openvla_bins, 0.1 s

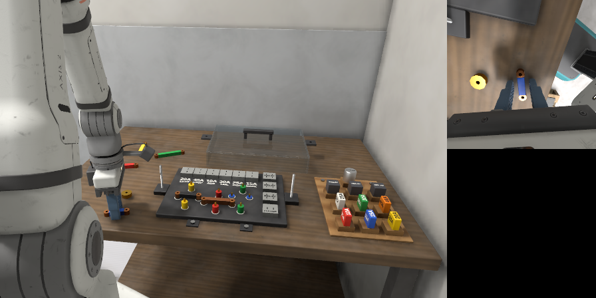R -249 141 736, 0 90 43, 17 43 -89, 27. Base. Camera 458, 1 -90 -43

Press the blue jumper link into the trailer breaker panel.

128 128 128 128 128 128 0 128 128 128
